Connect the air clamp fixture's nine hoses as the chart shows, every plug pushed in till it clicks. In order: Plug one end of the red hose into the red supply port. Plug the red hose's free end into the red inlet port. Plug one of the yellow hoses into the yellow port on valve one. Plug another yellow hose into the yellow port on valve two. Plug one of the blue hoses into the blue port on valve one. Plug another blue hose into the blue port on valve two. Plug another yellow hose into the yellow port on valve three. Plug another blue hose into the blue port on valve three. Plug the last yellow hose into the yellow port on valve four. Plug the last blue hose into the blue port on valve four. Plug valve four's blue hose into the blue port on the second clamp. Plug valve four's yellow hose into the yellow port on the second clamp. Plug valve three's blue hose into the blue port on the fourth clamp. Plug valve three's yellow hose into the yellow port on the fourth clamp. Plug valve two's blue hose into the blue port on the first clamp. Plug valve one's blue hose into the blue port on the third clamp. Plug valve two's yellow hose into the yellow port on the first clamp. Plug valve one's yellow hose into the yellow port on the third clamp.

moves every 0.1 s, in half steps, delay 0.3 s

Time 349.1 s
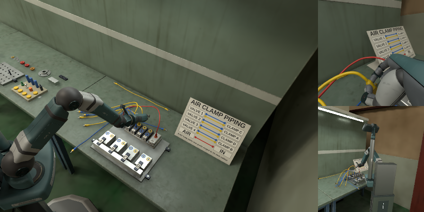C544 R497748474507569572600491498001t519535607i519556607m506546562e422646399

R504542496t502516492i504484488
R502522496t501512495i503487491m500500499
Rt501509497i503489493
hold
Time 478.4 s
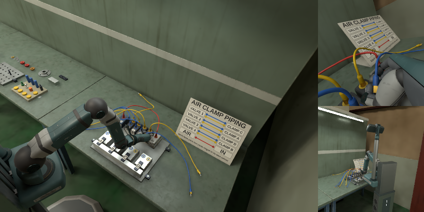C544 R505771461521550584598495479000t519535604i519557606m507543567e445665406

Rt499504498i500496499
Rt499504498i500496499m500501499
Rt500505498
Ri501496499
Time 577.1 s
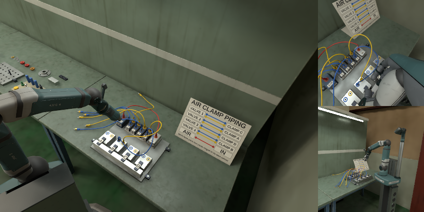C544 R454698428470578555581551472013t517527607i517567608m507543575e386615344

R477500488479518524500
R478500490478520522500
R479500487477520520500
R479500487476520518500
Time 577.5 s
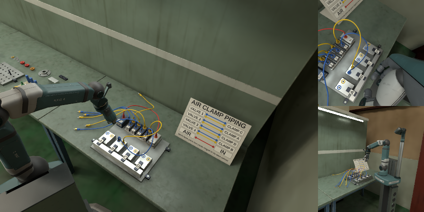C544 R448698425463579549565560453013t517527607i517567608m507543575e389615347

R477500488474518519500
R478500490473518518500
R480500489472518516500
R479500487471518514500
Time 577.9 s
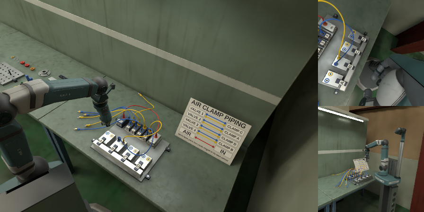C544 R443698422458581542546559434013t517527607i517567608m507543575e393615351

R477502488471516514500
R477510488469516513500
R477524488468516512500t500498500i500502500
R478548490468514509500
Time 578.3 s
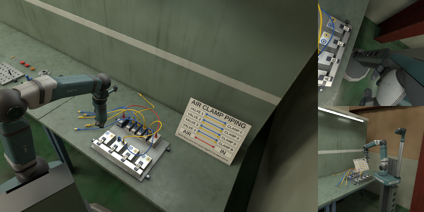C544 R438698419453583531529548417013t517527607i517567608m507543575e398616357

R480570489470512508500
R483590491473510506500
R487602494479508503500
R491606496485506502500
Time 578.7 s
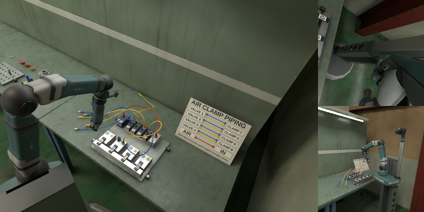C544 R433704416449585517515528405015t517526607i517568608m507543575e403618365

R491606496489504502500
R492604498491504501500
R492604498490504499500
R492598498491502501500
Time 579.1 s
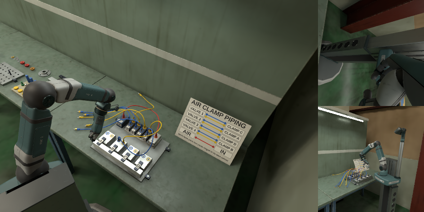C544 R429725414447585506508512401016t517525607i517569608m507543575e411623379

R494588497493502500500
R496566498495502499500
R496546498496502498500
R497524499
